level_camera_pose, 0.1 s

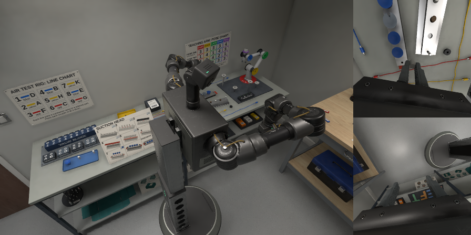R 481 993 817, 0 100 0, -94 0 -33, 71. L 106 1115 1466, 0 100 0, 10 0 -100, 15. Base. Camera 1248, -5 69 72, 100 7 0
R620748454500600500406500467071 L526779616500600500510500400015 B500500500

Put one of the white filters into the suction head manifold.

L526779616500600500510500400012 B551500496
